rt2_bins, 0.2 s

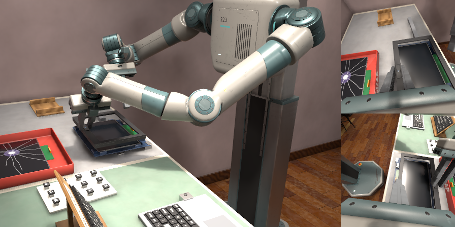R 444 -252 101, 11 54 -84, 98 -20 0, 0. L 621 -253 57, -12 -59 -80, -98 20 0, 22. Base. Camera 1152 838 531, -61 -71 -34, -76 64 3

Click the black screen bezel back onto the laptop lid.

0 128 128 128 128 128 128 255 129 128 126 128 128 128 255 128 128 128
